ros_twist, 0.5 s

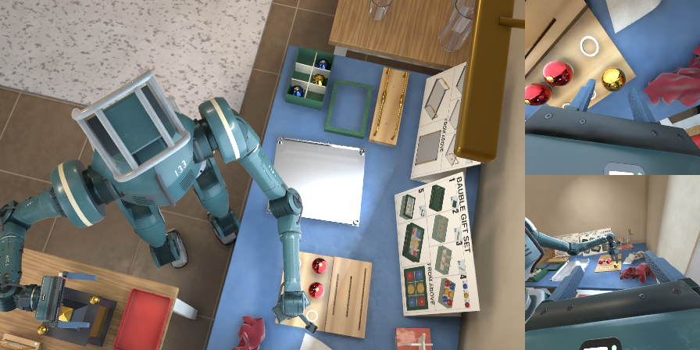R 310 -300 406, 48 88 -7, 88 -48 6, 110. L 548 188 90, 1 0 -100, 6 -100 0, 60. Base. Camera 623 62 1802, -29 14 -95, 44 90 0

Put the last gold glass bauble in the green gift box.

right_twist: {linear: {x: 0.000, y: 0.000, z: 0.000}, angular: {x: 0.00, y: 0.00, z: 0.00}}
right_gripper: {position: 0.110}
left_twist: {linear: {x: -0.002, y: -0.003, z: -0.063}, angular: {x: 0.01, y: 0.01, z: 0.00}}
left_gripper: {position: 0.060}
cmd_vel: {linear: {x: 0.000, y: 0.000}, angular: {z: 0.000}}
